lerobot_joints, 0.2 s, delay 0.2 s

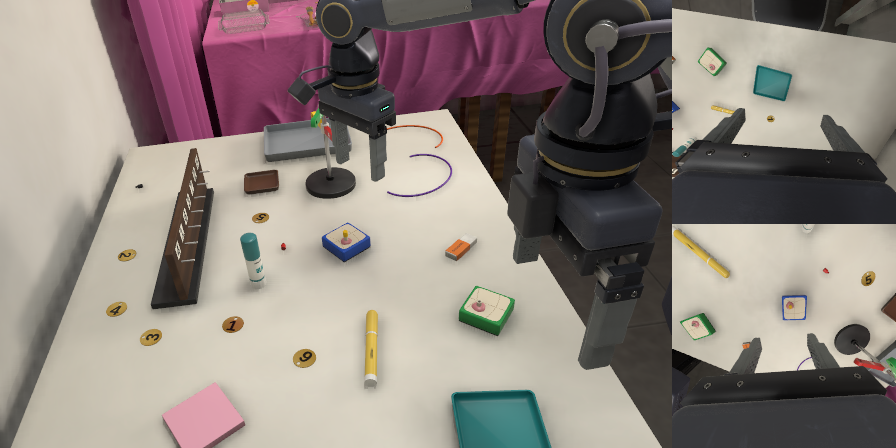R joints -10 43 -55 63 17 77 111, 539 -426 168, 0 -1 -100, 56 -83 0, 66. L joints -40 33 -4 75 -14 85 39, 446 -6 269, 0 0 -100, 0 100 0, 110. Torso joints 424. Base. Camera 644 296 598, -7 -80 -59, -99 14 -8
{"right_j1.pos": -9.7, "right_j2.pos": 42.9, "right_j3.pos": -54.7, "right_j4.pos": 62.8, "right_j5.pos": 17.0, "right_j6.pos": 77.1, "right_j7.pos": 111.5, "right_grip.pos": 60, "left_j1.pos": -39.6, "left_j2.pos": 32.8, "left_j3.pos": -4.2, "left_j4.pos": 74.6, "left_j5.pos": -14.0, "left_j6.pos": 84.8, "left_j7.pos": 38.7, "left_grip.pos": 100, "t1.pos": 424.2, "forward.pos": 0.0, "left.pos": 0.0, "turn_left.pos": 0.0}

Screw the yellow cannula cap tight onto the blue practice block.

{"done": true}
